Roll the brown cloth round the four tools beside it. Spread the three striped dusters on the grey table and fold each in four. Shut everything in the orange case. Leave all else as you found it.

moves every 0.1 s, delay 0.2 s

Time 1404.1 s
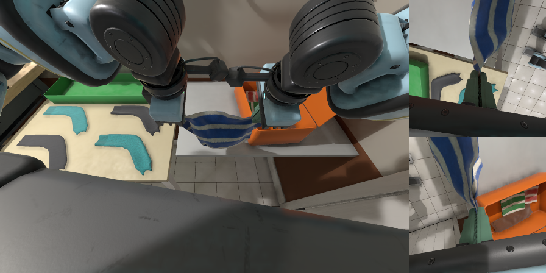C557 R534564308500596528498472596002e607531281 L485563307500597525499525403002e411518309 E509557

R501496500498500500500e501495499 L500498500
R500499500e499498500 L500499500500499500500
hold
hold
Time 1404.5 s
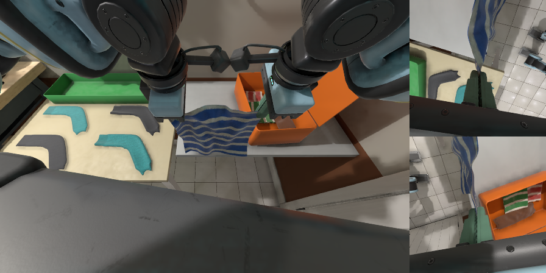C557 R534561307500597524498476597002e607527280 L485561306500597524501524403002e411517308 E509557

hold
hold
hold
hold
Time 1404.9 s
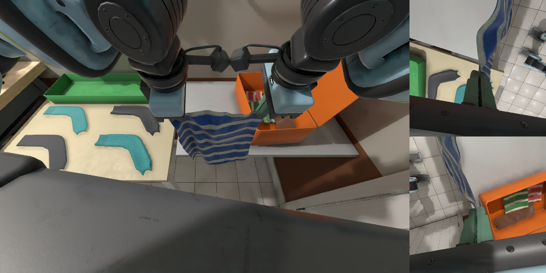C557 R534561307500597524498476597002e607527280 L485561306499597524502524403002e411517308 E509557

hold
hold
hold
hold
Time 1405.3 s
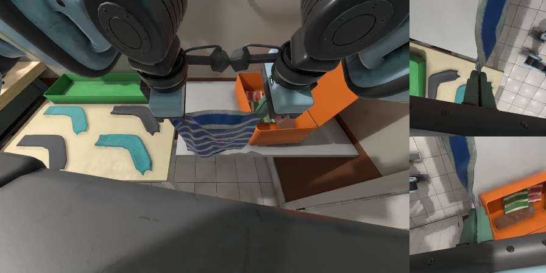C557 R534561307500597524498476597002e607527280 L485561306499597524502524403002e411517308 E509557

hold
hold
hold
hold
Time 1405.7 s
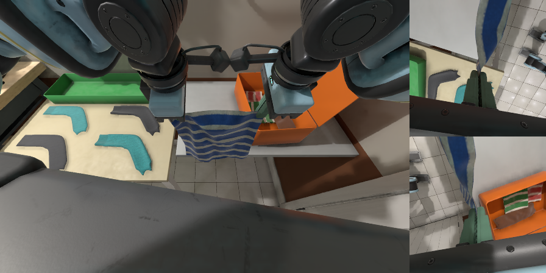C557 R534561307500597524498476597002e607527280 L485561306499597524502524403002e411517308 E509557

hold
hold
hold
hold
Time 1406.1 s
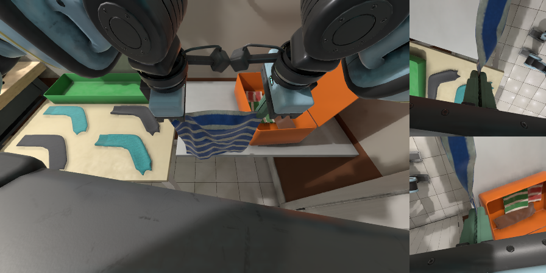C557 R534561307500597524498476597002e607527280 L485561306499597524502524403002e411517308 E509557

hold
hold
hold
hold
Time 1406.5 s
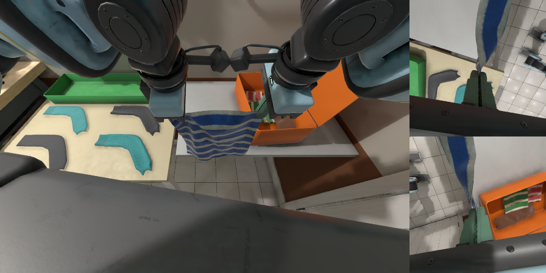C557 R534561307500597524498476597002e607527280 L485561306499597524502524403002e411517308 E509557

hold
hold
hold
hold
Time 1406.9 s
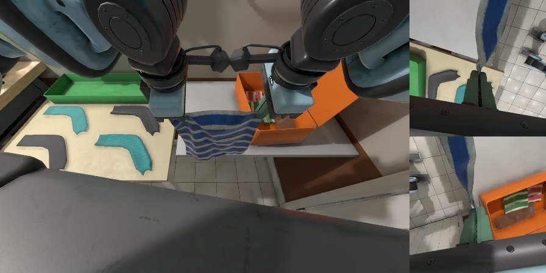C557 R534561307500597524498476597002e607527280 L485561306499597524502524403002e411517308 E509557

hold
hold
hold
hold
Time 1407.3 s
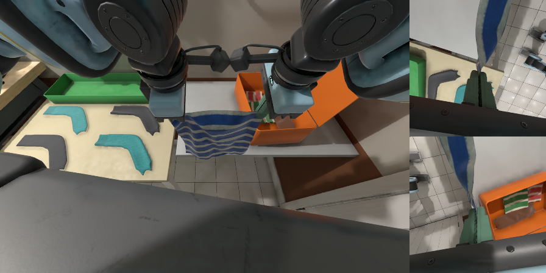C557 R534561307500597524498476597002e607527280 L485561306499597524502524403002e411517308 E509557

hold
hold
hold
hold
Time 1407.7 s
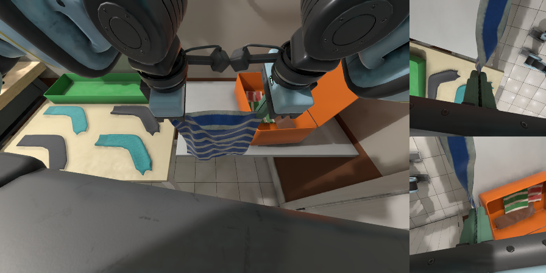C557 R534561307500597524498476597002e607527280 L485561306499597524502524403002e411517308 E509557

hold
hold
R501500497e502496498 L499501498
R501501494e505493496 L499501494
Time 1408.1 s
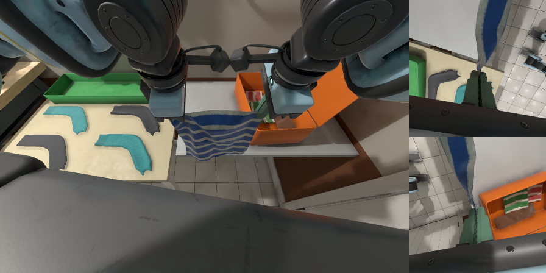C557 R534561307500597524498476597002e607527280 L485561306499597524502524403002e411517308 E509557

R501502490499499500500e505490495 L499502489499500500500
R502504487498499500500e506494495 L499503486
R502508488 L498508487499500500500
R502513489498500500500 L498513489
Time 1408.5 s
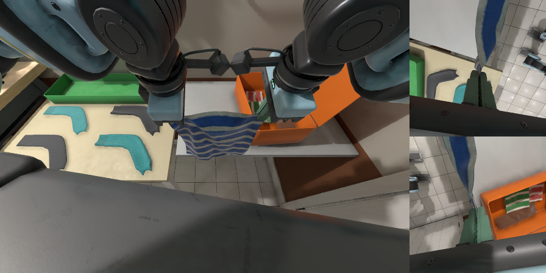C557 R535562304500597523497477597002e609524278 L485562303499597523502523403002e411517308 E509557

R501518493 L498518492499500500500
R500521496 L499521496
R500523498 L499523498
R500522500 L499522500
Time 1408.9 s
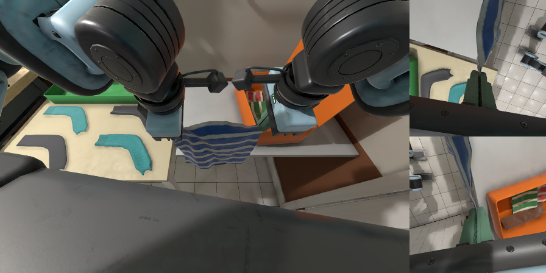C557 R536568300500598521497479598002e610528278 L484568299499598522502522402002e411521309 E509557

R500520504 L499520504
R500518508499500500500 L499517509499500500500
R500515513 L499515514498500500500
R499512517498500500500 L499512517
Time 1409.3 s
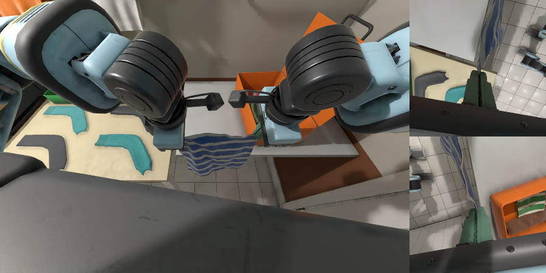C557 R535577301499598521497479598002e611534278 L484577300499598522502522402002e410527310 E509557

R499511518498500500500 L499511518498500500500
R499511518498500500500 L499511519
R500512519 L500511520498500499500
R500511520499500500500 L500511520
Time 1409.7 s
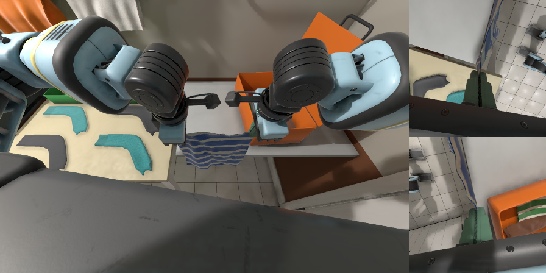C557 R535582308500598518497482598002e609537279 L483582307499598519502519402002e408531309 E509557

R500511520498500500500e494502504 L500511520499500500500
R499511520498500500500 L499511520498500500500
R500511521499500500500 L499510521e500503500
R499511521499500500500 L500510521499500500500e499502500
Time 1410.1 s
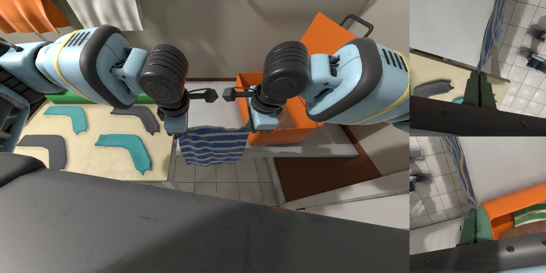C557 R535587317500599516497484599002e606539281 L483587316500599516502516401002e407534309 E509557

R499510521499500500500 L500510522499500500500
R500509523499500500500 L500509523
R500510524 L499509524
R499507524e489508506 L500507525
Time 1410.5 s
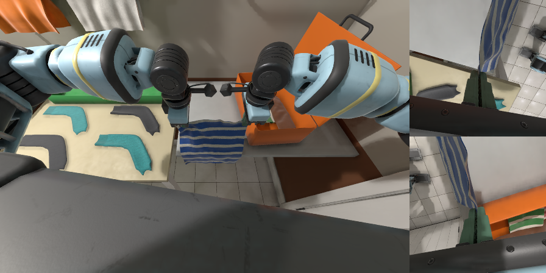C557 R535592326500599514497486599002e602541283 L483592325500599514501514401002e407536309 E509557

R499507524 L500507525
R500507525 L500506525
R499504526501500500500 L500504526
R499505525502500500500 L499504526502499500500e506499502
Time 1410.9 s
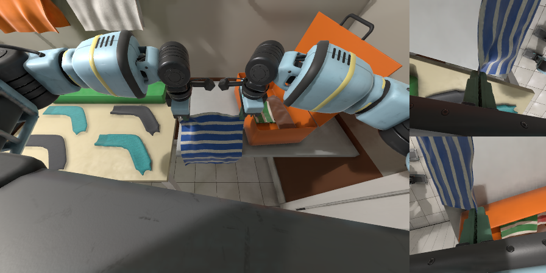C557 R534595337500599514497486599002e597543286 L483595336500599514501514401002e409538310 E509557

R499504525 L499503527e507498502
R499503525502500500500 L500502526503500500500e507499502
R500502526503500500500 L500503525503500500500
R500502525503500500500 L500502525503500500500
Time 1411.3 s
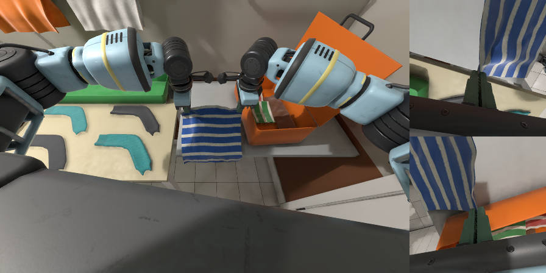C557 R534597348500599516497484599002e590544289 L482596347500599516502516401002e412538311 E509557

R499500524503500500500 L500500525503500500500
R499500522503500500500 L499500523503500500500
R499500521503500500500 L499500521503500500500
R499500519503500500500 L500500519503500500500
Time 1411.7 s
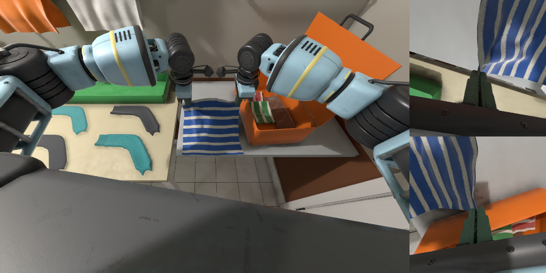C557 R534597359500598520497480598002e584544291 L482597358499598520502520402002e415539312 E509557

R500500514 L500500514
R500500508502500500500 L500500509502500500500
R500500504 L500499504
hold
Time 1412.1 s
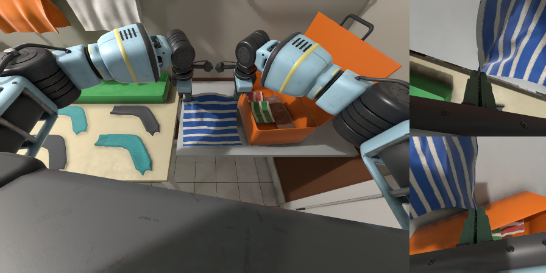C557 R534597366500597523497477597002e579544292 L482597365499597523502523403002e418539312 E509557

hold
hold
hold
R500503501 L500503502
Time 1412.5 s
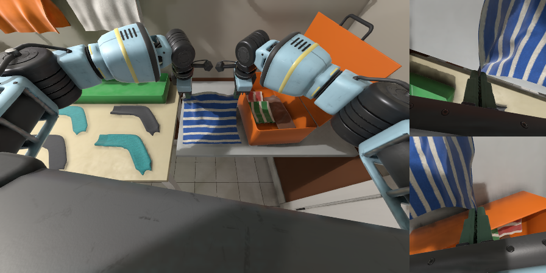C557 R534597367500597524497476597002e579544292 L482597366499597524502524403002e417539312 E509557

R500505504500501499500 L500506504
R500510507501501497500 L500511507501500500500
R501513509502501496500 L500514510502500499500
R501516511502502496500 L500517512502499499500
